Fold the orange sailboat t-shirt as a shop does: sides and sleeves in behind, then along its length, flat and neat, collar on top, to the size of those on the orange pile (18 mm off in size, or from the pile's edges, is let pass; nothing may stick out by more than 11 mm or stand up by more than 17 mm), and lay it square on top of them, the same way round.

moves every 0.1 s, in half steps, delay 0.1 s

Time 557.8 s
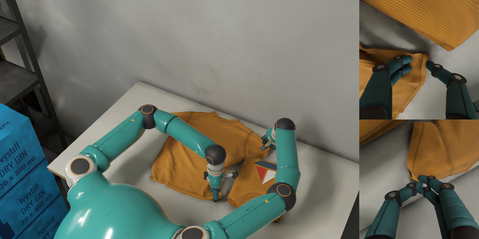C544 R579822536494589545435463566000t500498644i512506647m488497645e567774437 L518829481500600501497501400025t500521645i512480646m488478646e458765524

L499508492t500496501i500504501m500504501
L499508492t500496501
Lt500496500i500504500m500504500
L497510493t500494500i500505500m500504500
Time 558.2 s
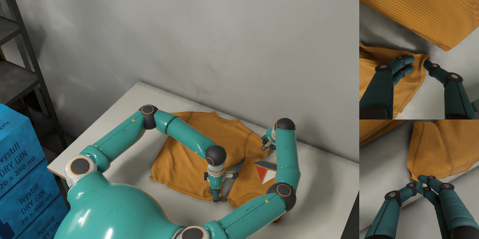C544 R579822536494589545435463566000t500498644i512506647m488497645e567774437 L518829480500600501497501400018t500517646i512483647m488481646e458765524

L499510492t500494500i500505500m500504500
Lt500495500m500504501
L499510494t500494500i500504501m500504501
Lt500494499i500504500m500504500
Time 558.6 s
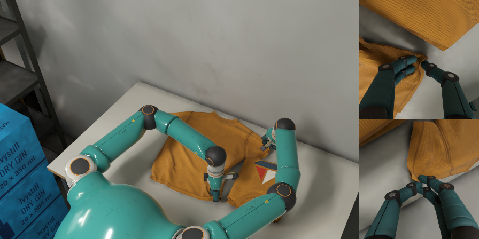C544 R579822536494589545435463566000t500498644i512506647m488497645e567774437 L518829479500600501497501400007t500511646i512488646m488485646e458765524

Lt500494499i500505500m500505500
Lt500494499i500501500
Lt500495500i500499500m500504500
Lt500494499m500499500
Lt500494497i500505499m500504499
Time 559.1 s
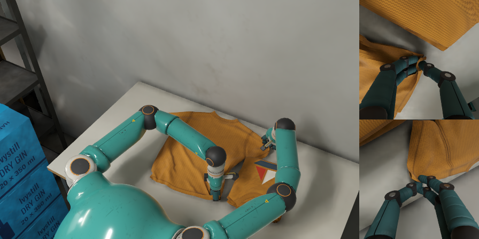C544 R579822536494589545435463566000t500498644i512506647m488497645e567774437 L518829478500600500497500400001t500506646i512489646m488488646e458765524

Lt500483491i500514495m500513495
Lt500475483i500523490m500522491
Lt500473481i500523488m500522489
hold
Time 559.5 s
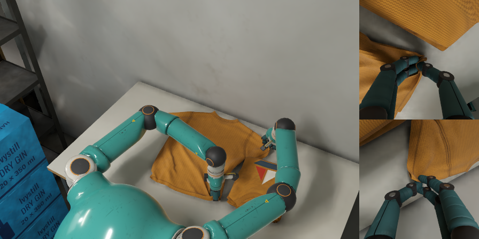C544 R579822536494589545435463566000t500498644i512506647m488497645e567774437 L518830478500600500497500400000t500503645i512491646m488491645e458765524

Li500522489m500520490
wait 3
L500502497500502500500
L499498494501502498500
L497492490502504497500
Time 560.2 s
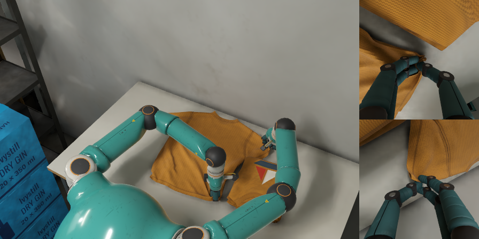C544 R579822536494589545435463566000t500498644i512506647m488497645e567774437 L518829478500600500496500400000t500503644i512491645m488491645e458765524

L498484489502506497500e498478499
L499482487503508495500e503482495
L498486486503508495500e503488495
L500492483502512497500
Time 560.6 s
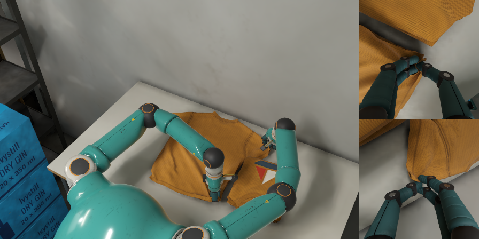C544 R579822536494589545435463566000t500498644i512506647m488497645e567774437 L517826475504600503491503400000t500502644i512492645m488491645e459762523

L501492481502516497500
L502494480502516497500
L502494480502516497500
L503498482502514497500
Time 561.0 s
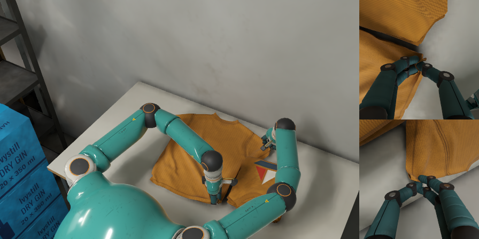C544 R579822536494589545435463566000t500498644i512506647m488497645e567774437 L518825472506600504481505402000t500502644i512492645m488491645e460761522

L503500485502510497500
hold
hold
hold
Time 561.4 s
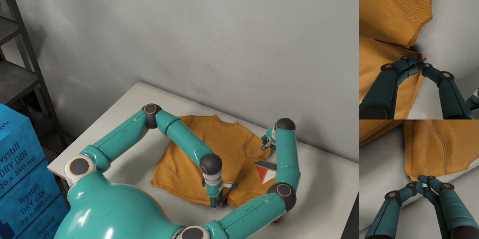C544 R579822536494589545435463566000t500498644i512506647m488497645e567774437 L518825469508600505475507403000t500502644i512492645m488491645e461761520

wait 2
R497496500 L498498499500496500500
R493490503 L497494500500492500500
R491480506501500498500 L496492502500488500500
R487476508 L496490502500482500500
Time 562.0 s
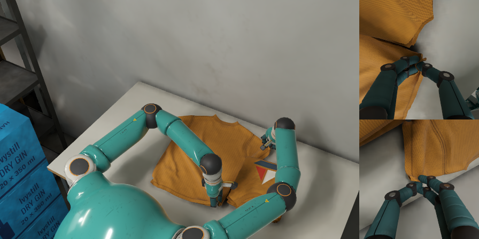C544 R579821537495589545435463566000t500498644i512506647m488497645e566773438 L518824469508600505479507402000t500502644i512492645m488491645e461760520

R481472509502500497500 L493488503500476500500
R477468511501500496500 L493486503500474500500
R479468512501500496500 L490486503500474500500
R475470514502500497500 L490488503500474500500
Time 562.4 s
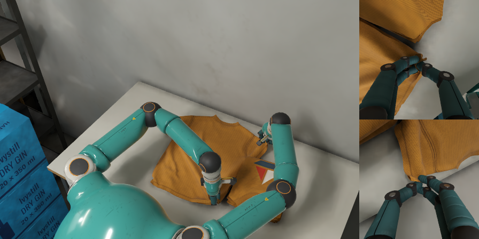C544 R575814539497589546434464566000t500498644i512506647m488497645e566769439 L517821470507600507497507400000t500502644i512492645m488491645e460758521

R474470513502500497500 L489488505500472500500
R474472513501500496500 L489488505500472500500
R474474516 L489488505500472500500
R472476515502498497500e491480513 L488490506499472502500
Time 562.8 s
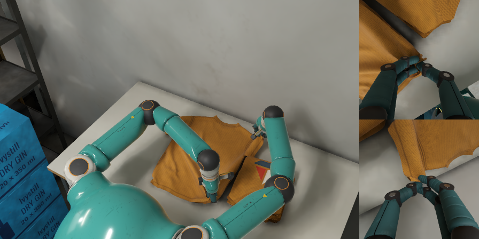C544 R569808542500588547433465565000t500498644i512506647m488497645e564766441 L514819471506600508517507402000t500502644i512492645m488492645e459756521

R472474515501498496500 L487490505499470502500
R471474516501498496500 L487490505500468500500
R467476519501498496500 L484492508500466500500
R467476519501498496500 L483492510500466500500
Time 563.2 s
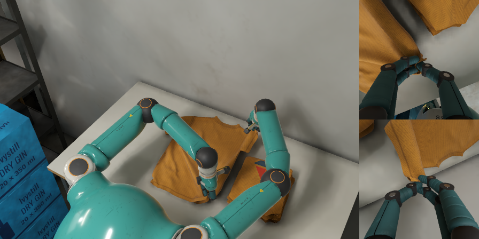C544 R563802545501588547431467564000t500498644i512506647m488497645e561762445 L511817472504600509540507408000t500502644i512492645m488492645e458754522

R466478520499498494500 L481492509500466500500
R463480521499498494500 L483492507500466500500t500475483
R465482519501498496500 L483492510500466500500e489486505
R466484520502498494500 L483494510500466500500e485482507
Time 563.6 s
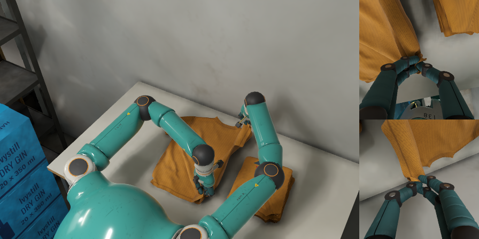C544 R556798549504588547429469563000t500498644i512506647m488497645e557760449 L508815474502600509559507420000t500502644i512492645m488492645e456753524

R465488519502496494500 L483496507500466500500e486492510
R465494519501496496500 L481498509499466502500e487494508
R466496520500496497500e477490518 L484498508499468502500e490494507
R467508519498496499500 L484504508500468500500
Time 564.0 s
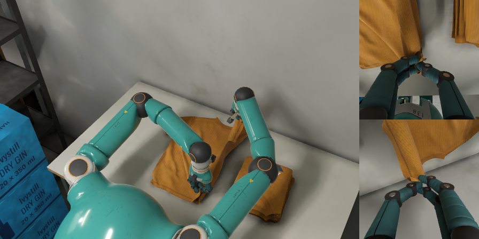C544 R549795554506587548426472561000t500499644i512506647m488497645e553759453 L504814476499600509578507438000t500502644i512492645m488492645e453750525

R466508520503496500500 L484504508500466500500
R467520519502496501500 L484508508500466500500
R467520519500494500500 L486508510500466500500
R467522519501494498500 L484510508500466500500
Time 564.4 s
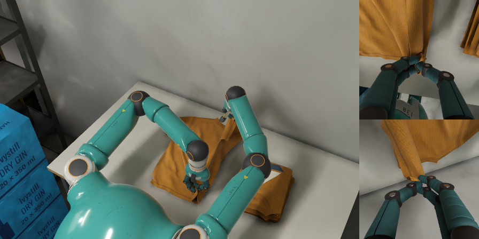C544 R541798558505587548424472559000t500499644i512506647m488497645e548759457 L500815478497600509591507459000t500502644i512492645m488492645e451750527

R467526519501496498500 L484510508499466502500
R467526519500496500500 L487510508499468502500
R470526518502496501500 L487512508500468500500
R470526518503494500500 L487512508500468500500
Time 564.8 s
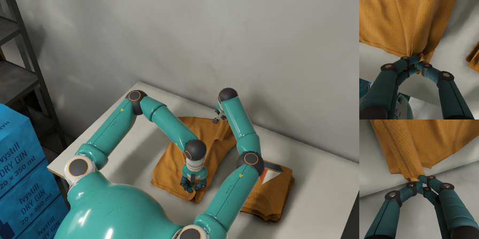C544 R533804562503587549422472555000t500499644i512506647m488497645e543763461 L497817480494600507599507486000t500502644i512492645m488492645e448751529

R471526516501494498500 L488510506500468500500
R472526515 L491510506500470500500
R472526515498496499500 L491510506498470499500e488496506
R475526514498496499500 L491510506498470499500
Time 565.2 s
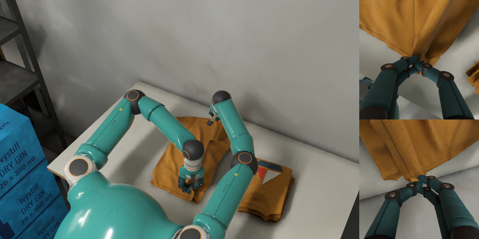C544 R527810566502587549420472553000t500499644i512506647m488497645e538766464 L494820482492600506599507509000t500502644i512492645m488493645e445751531

R475526514500496497500 L491510506500472500500
R475528514500496497500 L492512504500472500500
R477526515 L492512504500472497500
R478528514500496500500 L491512506500472497500
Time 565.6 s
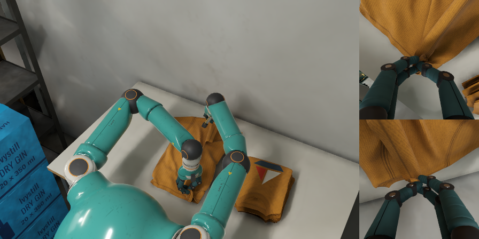C544 R522815569502587548418474550000t500499644i512506647m488497645e533768467 L493822483492600504596507528000t500502644i512492645m488493645e444752532

R480526511 L494510505498474499500
R484522508500498497500 L496510502500478500500
R490518507500498497500 L496508502500484500500
R491512506 L497504500500490500500
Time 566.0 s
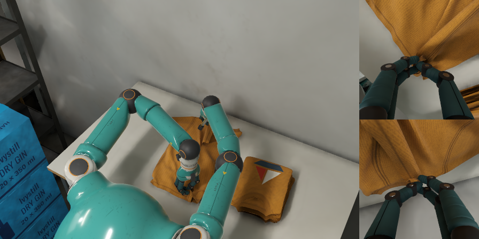C544 R518821571502588548416475549000t500499644i512506647m488497645e527771469 L491824484493600502588505547000t500502644i512492645m488493645e442753533

R496506502 L499502502500494500500
hold
hold
hold
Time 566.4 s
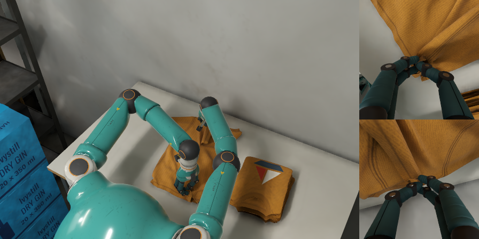C544 R517822572502588548416475548000t500499644i512506647m488497645e526772470 L491825484493600502586505550000t500502644i512492645m488493645e441753533

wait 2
L500500500500502500500t500476483
L498498499498504499500t500487490i500512494m500509495
L497496498498506499500t500508499i500495499m500494500
L496496499500508500500t500523502i500483501m500482502
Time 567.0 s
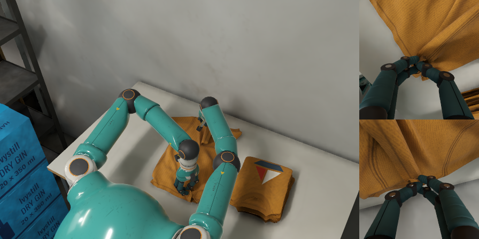C544 R517822572502588548416475548000t500499644i512506647m488497645e526772470 L491824484493600501588505548000t500503643i512492645m488492644e441753534

L497496500500510500500t500526502i500480502m500480502
L497496500500510500500
L496498499500508500500t500508501i500494501m500494501
L496498499500508500500t500501500
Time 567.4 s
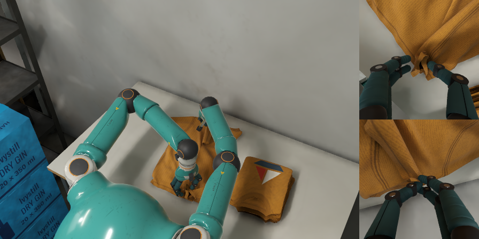C544 R517822572502588548416475548000t500499644i512506647m488497645e526772470 L490824484493600502590505542036t500528645i512474646m488474646e441753534

L496496499500510500500
L496496499500510500500t500499500
L497496500500506500500
L499498502500504500500
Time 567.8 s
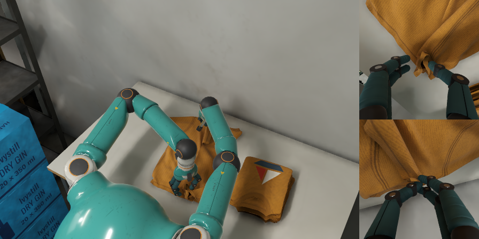C544 R517822572502588548416475548000t500499644i512506647m488497645e526772470 L489823484494600502593505536037t500527645i512474647m488473647e440752534

hold
hold
L498496499500504500500
L498492499500508500500
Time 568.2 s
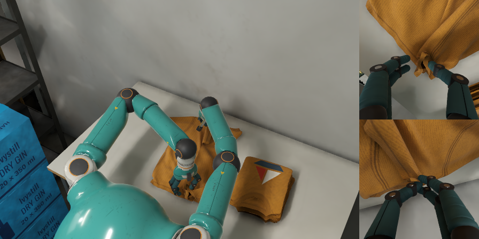C544 R517822572502588548416475548000t500499644i512506647m488497645e526772470 L489823484494600502594505534036t500527645i512474647m488473647e440752534

L500488500500512500500
L499486502502516501500
L497482500502520501500
L496480502500522500500
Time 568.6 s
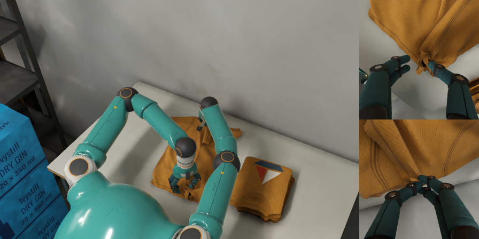C544 R517822572502588548416475548000t500499644i512506647m488497645e526772470 L489820484494600504597505525036t500527645i512474647m488473647e439751534

L496478502500522500500
L496478502500522500500
L496478502500522500500
L495478504502522501500
